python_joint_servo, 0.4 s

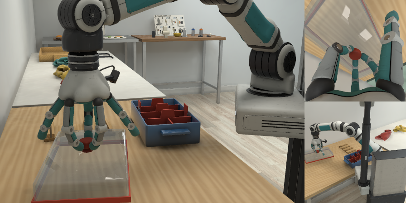R joints -53 46 60 0 75 -54, 472 546 995, 0 0 -100, -30 96 0, 28, tips 0 -20 147, 99 -32 140, 13 18 146, -14 19 147, -97 -31 141. Torso joints 632. Base. Camera 196 1197 1262, 20 -94 -26, -98 -21 0
arm.servo_j([-0.923, 0.796, 1.042, 0.003, 1.301, -0.949])
arm.gripper.move(0.028)
arm.move_thumb(0.000, -0.020, 0.147)
arm.move_index(0.099, -0.032, 0.140)
arm.move_middle(0.013, 0.018, 0.146)
arm.move_ring(-0.014, 0.019, 0.147)
arm.move_little(-0.097, -0.031, 0.141)
torso.move(0.632)
base.move(0.000, 0.000, 0.000)

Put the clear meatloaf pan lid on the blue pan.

arm.servo_j([-0.856, 0.516, 1.410, 0.000, 1.216, -1.044])
arm.gripper.move(0.013)
arm.move_thumb(0.000, -0.005, 0.139)
arm.move_index(0.099, -0.032, 0.139)
arm.move_middle(0.006, 0.007, 0.140)
arm.move_ring(-0.006, 0.007, 0.140)
arm.move_little(-0.091, -0.029, 0.145)
